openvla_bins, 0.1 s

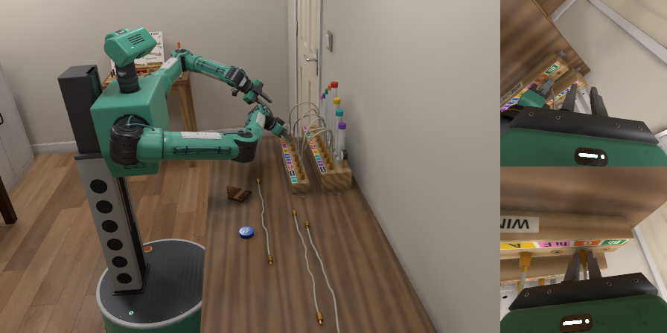R 179 -136 1964, 69 43 58, -39 -44 81, 16. L 86 -300 2010, 75 52 41, 41 -85 34, 26. Base. Camera 921, -6 -87 -49

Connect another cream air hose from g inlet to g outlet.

128 128 128 128 128 128 0 128 128 128 128 128 128 61 128 128 128
